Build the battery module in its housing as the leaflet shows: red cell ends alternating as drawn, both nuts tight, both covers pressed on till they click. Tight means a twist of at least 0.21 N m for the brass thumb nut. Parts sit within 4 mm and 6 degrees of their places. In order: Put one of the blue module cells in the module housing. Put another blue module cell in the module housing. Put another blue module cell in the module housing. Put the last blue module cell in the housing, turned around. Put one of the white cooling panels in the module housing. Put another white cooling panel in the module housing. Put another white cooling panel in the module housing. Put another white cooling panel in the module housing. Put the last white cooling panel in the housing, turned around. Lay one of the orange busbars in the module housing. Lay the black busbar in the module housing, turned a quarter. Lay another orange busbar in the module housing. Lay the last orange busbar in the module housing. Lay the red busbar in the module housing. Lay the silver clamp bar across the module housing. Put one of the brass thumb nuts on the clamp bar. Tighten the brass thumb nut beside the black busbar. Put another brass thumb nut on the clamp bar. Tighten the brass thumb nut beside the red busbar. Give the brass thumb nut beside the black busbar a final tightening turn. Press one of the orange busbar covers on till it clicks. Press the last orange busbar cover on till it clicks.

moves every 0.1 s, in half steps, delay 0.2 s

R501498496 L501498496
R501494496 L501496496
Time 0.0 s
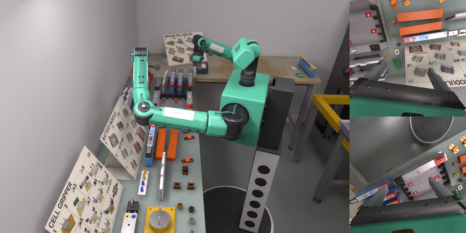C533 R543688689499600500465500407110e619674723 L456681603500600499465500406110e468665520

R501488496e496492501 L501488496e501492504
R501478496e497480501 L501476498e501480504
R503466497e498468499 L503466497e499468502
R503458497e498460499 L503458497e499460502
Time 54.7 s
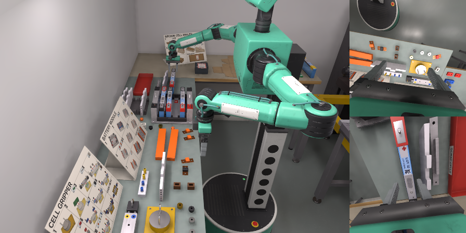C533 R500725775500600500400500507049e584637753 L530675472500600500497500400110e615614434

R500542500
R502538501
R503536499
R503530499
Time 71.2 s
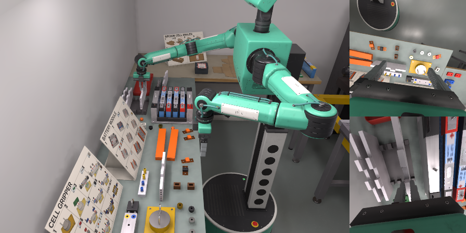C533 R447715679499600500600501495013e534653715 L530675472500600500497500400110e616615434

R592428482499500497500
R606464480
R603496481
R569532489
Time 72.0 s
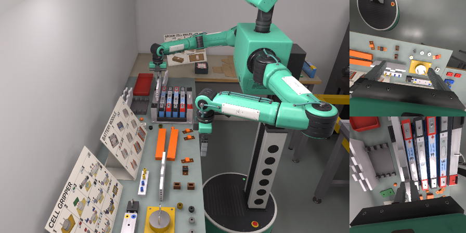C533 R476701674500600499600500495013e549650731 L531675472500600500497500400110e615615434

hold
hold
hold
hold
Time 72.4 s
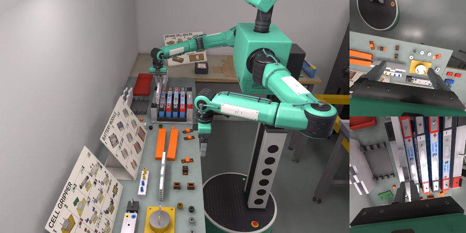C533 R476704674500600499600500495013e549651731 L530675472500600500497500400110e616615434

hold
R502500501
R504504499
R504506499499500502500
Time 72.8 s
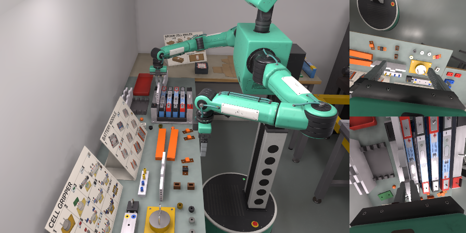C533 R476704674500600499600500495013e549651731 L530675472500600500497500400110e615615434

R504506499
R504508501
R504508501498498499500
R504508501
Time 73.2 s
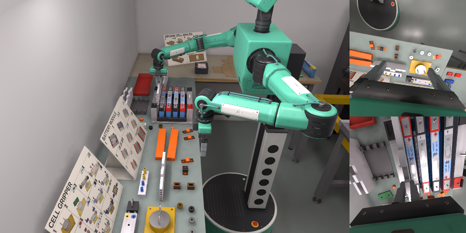C533 R476706673499600499600501495013e550652731 L530675472500600500497500400110e616615434

R502506501499500502500
R502506501
R504506501
R504508501
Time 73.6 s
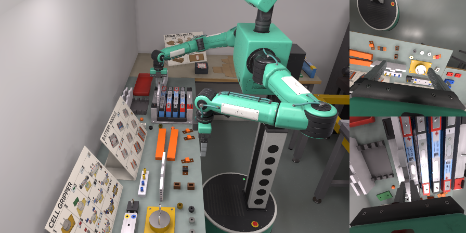C533 R476708673499600498600501495013e550653731 L530675472500600500497500400110e615615434

R502508501
R502506501
hold
hold
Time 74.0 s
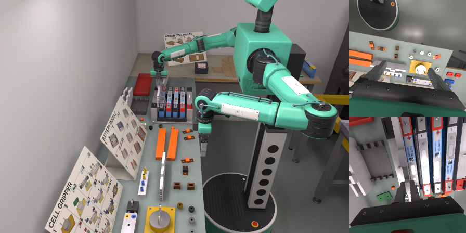C533 R476710673499600498600501495013e550654731 L530675472500600500497500400110e615615434

hold
R503512503
R503528503
R504540501
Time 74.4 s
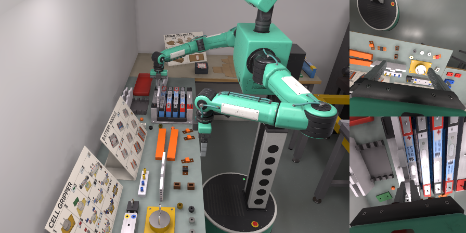C533 R476711673499600498600501495013e550654731 L530675472500600500497500400110e615615434

R502542501
R503544499
R504544501e497512491
R504540501
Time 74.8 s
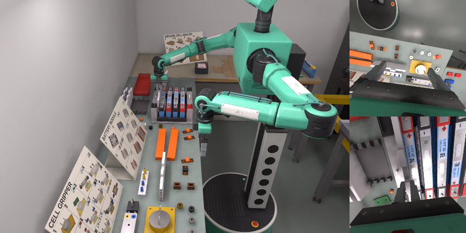C533 R476721673499600498600501495013e551658729 L530675472500600500497500400110e615615434

R503534503
R502524501
R503518499
R502512501
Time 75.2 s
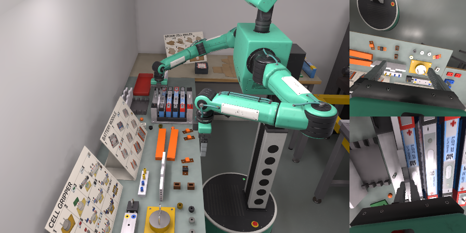C533 R476729674499600498600501495013e551660728 L530675472500600500497500400110e615615434

R502508501
R502504501
hold
hold
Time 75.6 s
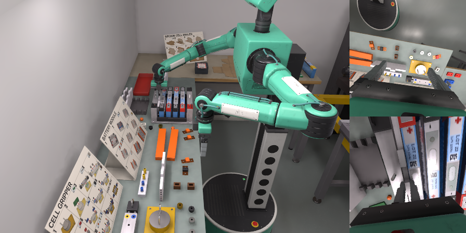C533 R476731673499600499600501495013e551661727 L531675472500600500497500400110e615615434

R501498503500500500500
hold
hold
hold
hold
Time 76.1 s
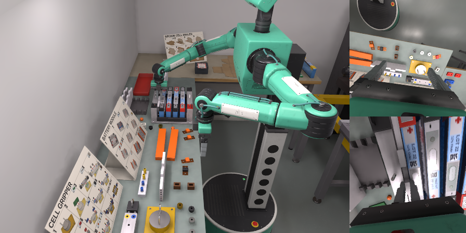C533 R476731673499600499600501495013e551661727 L530675472500600500497500400110e615615434

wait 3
R502498501500500500515
R504500501498500499513
hold
hold
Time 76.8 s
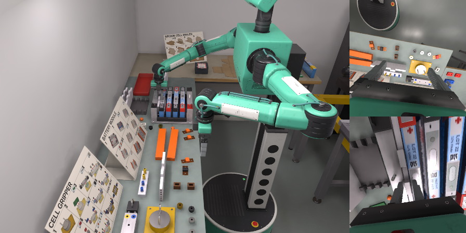C533 R476731673499600499600501495028e551661727 L530675472500600500497500400110e615615434

R502500501
hold
R502492501
R502468501
R501442509
R505426535
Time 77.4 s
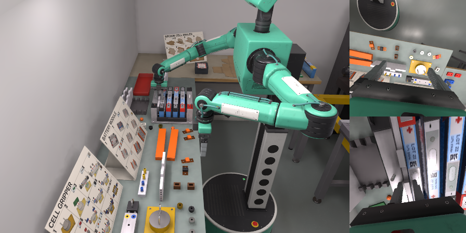C533 R476730673500600498600500495026e551660728 L530675472500600500497500400110e615615434

R510428566500502500500
R510450596
R512476616500504500500
R516496623501504498500
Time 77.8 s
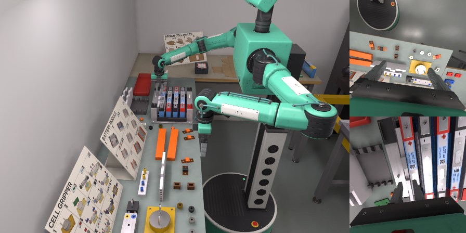C533 R477716682499600499600501494026e556652736 L530675472500600500497500400110e615615434

R516502625
R514504623500502500500
R514506623500504500500
R515508621
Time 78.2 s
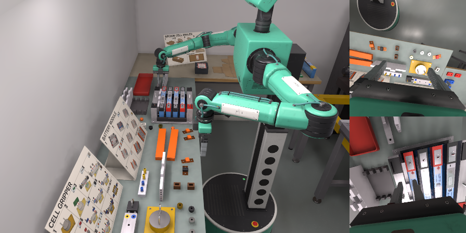C533 R479715708500600499600500493026e566647744 L530675472500600500497500400110e615615434

R514508623503504499503
R514508623
R513508620502502501500
R515508614502504501500
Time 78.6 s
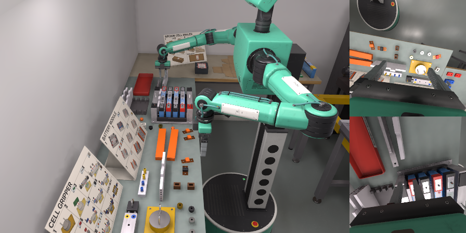C533 R482717734500600499599500490029e572644748 L531675472500600500497500400110e615615434

R515506608
R512504590
R509502568500502500500
R505502544
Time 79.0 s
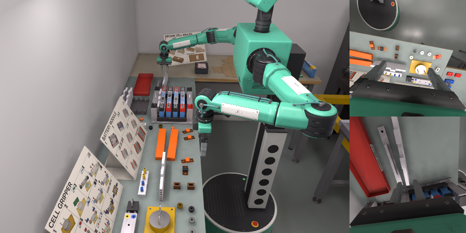C533 R484719759500600500599500488029e574643748 L530675472500600500497500400110e615615434

R504500527
R503498511
hold
hold
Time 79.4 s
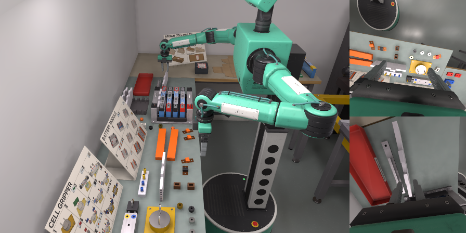C533 R484720767500600499599500487029e573643748 L530675472500600500497500400110e615615434

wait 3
R501498496
hold
R503498499
hold
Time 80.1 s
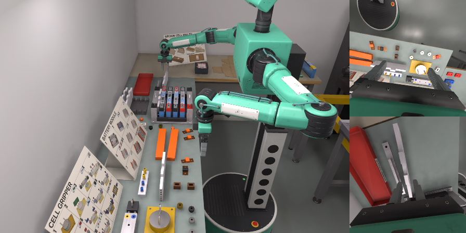C533 R484719767500600500599500487029e573643748 L530675472500600500497500400110e615615434

hold
R500510500
R496528499501500503500
R497540497501498503500
R497542497
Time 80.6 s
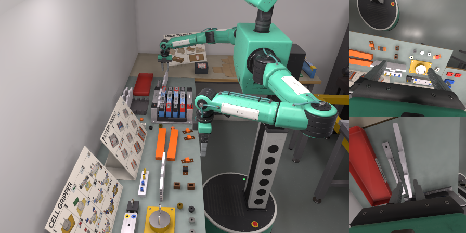C533 R484721767500600500599500487029e572645747 L531675472500600500497500400110e615615434

R499540497
R500534500
R503526499
R504518499
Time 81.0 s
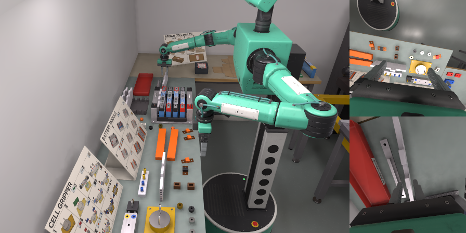C533 R483730767499600500599501488029e570649745 L530675472500600500497500400110e615615434

R504510501
hold
hold
R501498498500500500471
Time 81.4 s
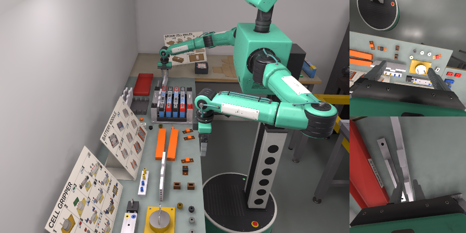C533 R483734767499600500599501488029e569650744 L530675472500600500497500400110e615615434

hold
R503498499
hold
hold
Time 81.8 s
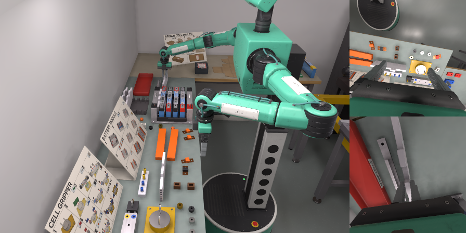C533 R483734767499600500599501488013e569650744 L530675472500600500497500400110e615615434

hold
R502468501
R503436499e511466516
R501402496
R504384489
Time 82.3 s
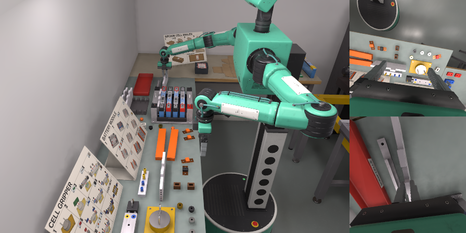C533 R483730767499600500599501488013e570647746 L530675472500600500497500400110e615615434

R505378472
R507386452
R510402425500498500500
R514422406
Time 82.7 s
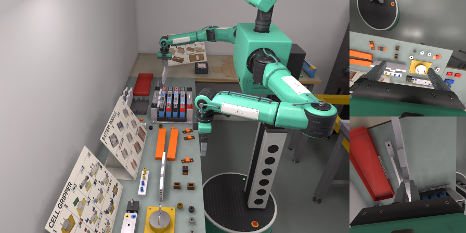C533 R484707763499600500599501488013e576637751 L531675472500600500497500400110e615615434

R519446391498498499500
R520462382498496499500
R520476376
R520486374
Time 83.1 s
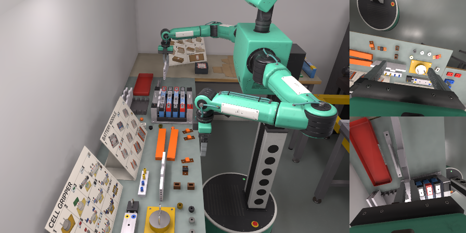C533 R487694746499600501599501489013e580633753 L530675472500600500497500400110e615615434

R521490372498496499500
R520492374
R521492372500496500500e463518484
R520494374e458516482
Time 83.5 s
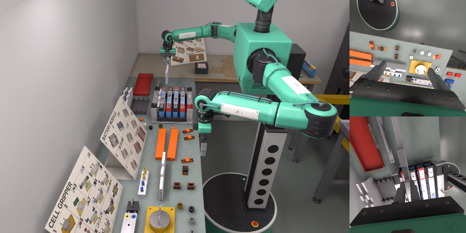C533 R492690717500600500600500492013e577636752 L530675472500600500497500400110e615615434

R520496374498498499500
R522502375498496499500
R522516383
R519530399500498500500
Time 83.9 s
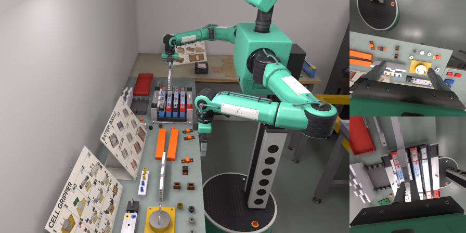C533 R496690690500600500600500493013e568640747 L530675472500600500497500400110e615615434

R514546433500498500500
R509556467
R506550494
R504534501
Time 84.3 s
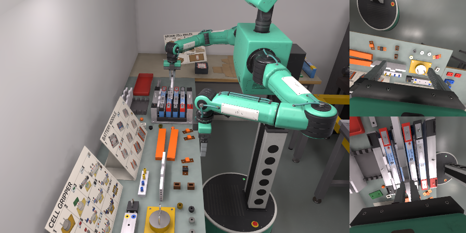C533 R499698672500600501600500495013e561648741 L530675472500600500497500400110e615615434

R502516501
R502504501
hold
hold
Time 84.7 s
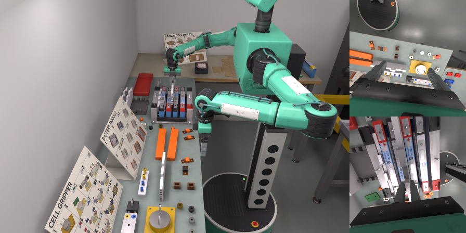C533 R499705672500600500600500495013e562650740 L531675472500600500497500400110e615615434

hold
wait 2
R503496503
hold
hold
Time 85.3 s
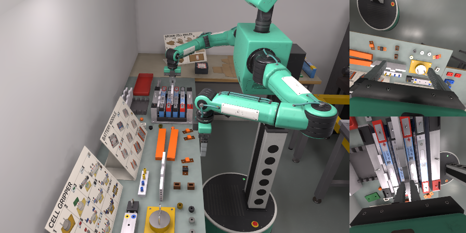C533 R499704672500600500600500495013e562650740 L530675472500600500497500400110e615615434

hold
R503500503
R503504503
R504508501
R504508501499500502500
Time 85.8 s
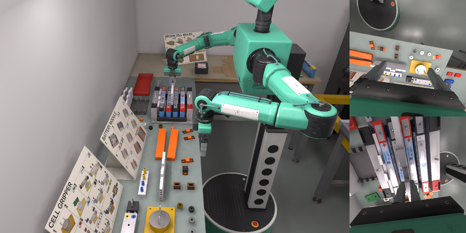C533 R500705672500600500600500495013e562650741 L530675472500600500497500400110e615615434

R502508501
R503508503
R504508501
R504508501
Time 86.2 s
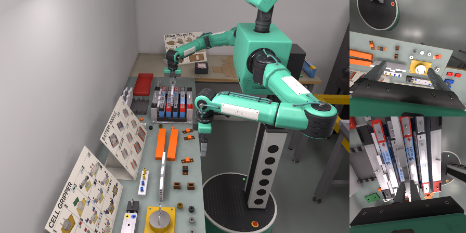C533 R500707672499600500600501495013e563650741 L530675472500600500497500400110e615615434

R502508501
R501508503
R502506501
R502506501
